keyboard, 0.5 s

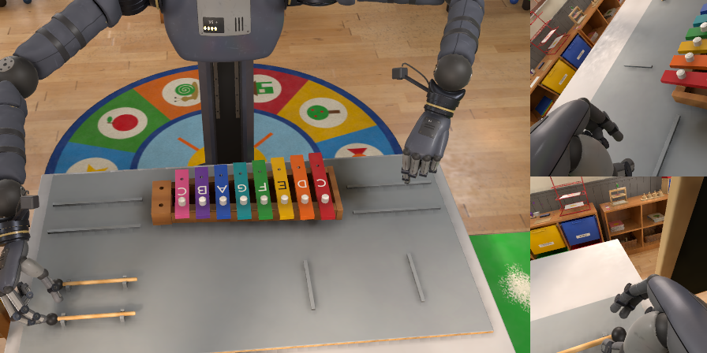R -399 1046 695, 63 71 -31, -44 0 -90, 34, tips 15 22 125, 24 71 126, 6 72 125, -10 40 66, -21 39 60. L 315 964 980, 0 100 0, 49 0 87, 14, tips 15 -27 124, 15 -68 126, 6 -43 74, -10 -40 66, -22 -39 59. Camera 1104, 1 71 71, 100 -1 0

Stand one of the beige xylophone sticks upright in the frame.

R> a1 f4 x1
